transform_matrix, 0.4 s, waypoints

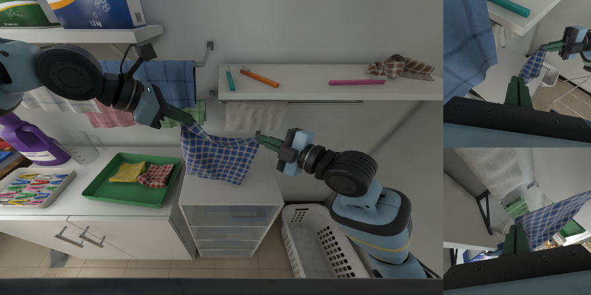R 485 -121 1117, 74 64 -20, -36 13 -92, 2. L 479 88 1194, 39 -67 -64, -89 -44 -8, 2. Base. Head 0 43. Camera 151 0 1398, 73 0 -68, 0 -100 0
right matrix: 0.569 -0.362 0.738 0.485 -0.755 0.126 0.644 -0.121 -0.326 -0.923 -0.202 1.117; gripper: 0.002
left matrix: 0.228 -0.893 0.388 0.479 -0.600 -0.443 -0.666 0.088 0.767 -0.081 -0.636 1.194; gripper: 0.002
base: 0.000 0.000 0.000
head: 0.001 0.752

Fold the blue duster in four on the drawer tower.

right matrix: 0.529 -0.402 0.747 0.484 -0.827 -0.048 0.560 -0.124 -0.189 -0.914 -0.358 1.132; gripper: 0.000
left matrix: 0.213 -0.887 0.409 0.483 -0.500 -0.459 -0.734 0.094 0.839 -0.048 -0.542 1.178; gripper: 0.000
